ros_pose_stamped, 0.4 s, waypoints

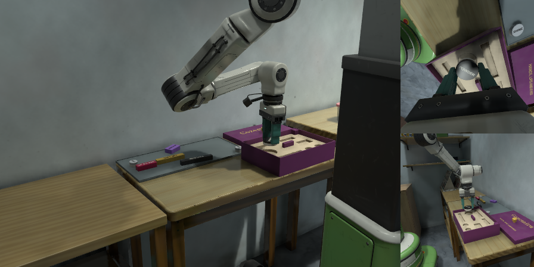R 561 -144 99, 0 1 -100, 100 -5 0, 50. Base. Camera -523 523 535, 89 -33 -31, -36 -93 -2
pose: {position: {x: 0.5611, y: -0.1442, z: 0.0990}, orientation: {x: -0.724, y: -0.690, z: -0.002, w: 0.005}}
gripper: {position: 0.0499}
base: {forward: 0.0000, left: 0.0000, turn_left: 0.000}

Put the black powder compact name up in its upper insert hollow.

pose: {position: {x: 0.5625, y: -0.1429, z: 0.0878}, orientation: {x: -0.724, y: -0.690, z: -0.001, w: 0.002}}
gripper: {position: 0.0471}
base: {forward: 0.0002, left: -0.0001, turn_left: 0.000}
